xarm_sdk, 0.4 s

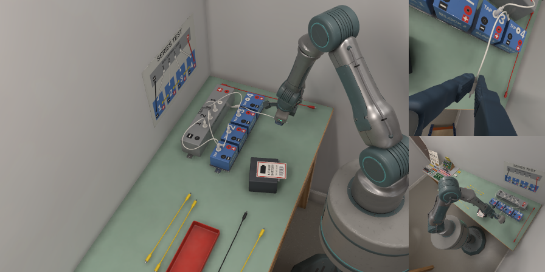R 487 -247 144, 24 -28 -93, 15 -93 32, 7. Camera -12 893 1447, 41 -52 -75, -83 -56 -7
arm.set_servo_cartesian([486.9, -246.8, 144.2, 160.9, -10.3, 12.6])
arm.set_gripper_position(66)

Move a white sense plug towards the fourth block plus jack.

arm.set_servo_cartesian([491.4, -316.5, 207.9, 167.9, -21.3, 4.5])
arm.set_gripper_position(44)
